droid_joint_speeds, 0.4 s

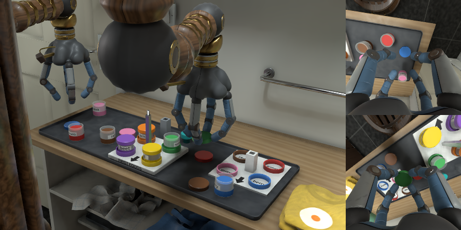R joints 4 -3 -17 95 -1 -92 4, 502 -137 122, 0 -1 -100, 99 15 0, 46, tips 0 -33 178, 33 0 178, -1 33 177, -32 0 177. L joints 9 2 5 90 0 -92 -55, 540 348 122, 0 0 -100, -74 67 0, 61, tips 0 40 179, 41 0 179, 0 -40 179, -40 0 178. Torso joints 763. Base. Camera -342 -539 571, 80 46 -39, 50 -86 1

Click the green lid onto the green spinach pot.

[-0.25, 0.33, -0.22, -0.28, 0.11, -0.03, 0.87, 0.84, 0.000, 0.000, 0.000, 0.000, 0.000, 0.000, 0.000, 0.000, 0.000, 0.000, 0.000, 0.000, 0.00, 0.00, 0.00, 0.00, 0.00, 0.00, 0.00, 0.69, 0.000, 0.000, 0.000, 0.000, 0.000, 0.000, 0.000, 0.000, 0.000, 0.000, 0.000, 0.000, 0.000, 0.000, 0.000, 0.000]
